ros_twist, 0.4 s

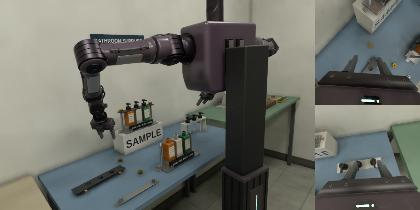R 505 -318 245, 64 9 -77, 14 -99 0, 60. L 428 415 198, 36 -27 -90, -66 -75 -4, 60. Base. Camera -617 687 589, 85 -48 -22, -50 -86 -7

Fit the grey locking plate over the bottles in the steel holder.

right_twist: {linear: {x: 0.000, y: 0.001, z: 0.000}, angular: {x: 0.00, y: 0.00, z: 0.00}}
right_gripper: {position: 0.060}
left_twist: {linear: {x: -0.102, y: 0.120, z: 0.034}, angular: {x: -0.02, y: 0.10, z: -0.63}}
left_gripper: {position: 0.060}
cmd_vel: {linear: {x: 0.000, y: 0.000}, angular: {z: 0.000}}
